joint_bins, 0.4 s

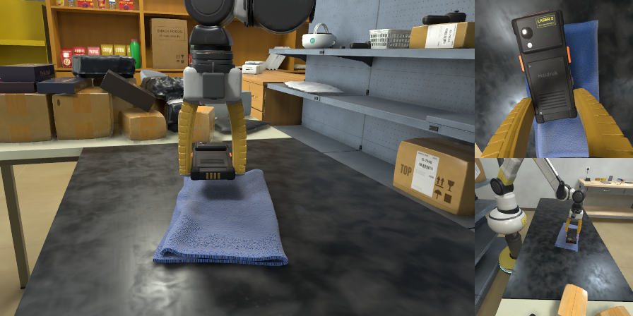R joints 23 43 137 0 90 -102, 574 -231 58, -1 0 -100, -98 18 1, 67. Torso joints 41. Camera 702 319 248, -28 -92 -28, -96 29 2

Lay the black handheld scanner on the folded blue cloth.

109 126 138 128 128 165 132 128
